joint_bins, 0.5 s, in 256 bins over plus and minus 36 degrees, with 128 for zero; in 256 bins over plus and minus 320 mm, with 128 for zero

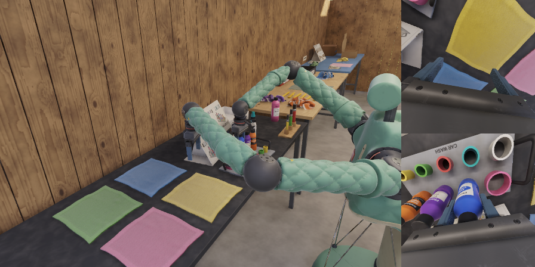R joints -54 146 59 109 115 -73 82, 717 -102 117, 0 0 -100, 31 95 0, 54. L joints 106 35 -93 82 102 -97 48, 888 176 183, 0 0 -100, 0 100 0, 110. Torso joints 453. Base. Camera 464 1257 774, 31 -87 -39, -95 -32 -5

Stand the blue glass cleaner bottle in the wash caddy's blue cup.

128 128 128 128 128 128 128 152 128 128 128 128 128 128 128 255 128 128 128 128
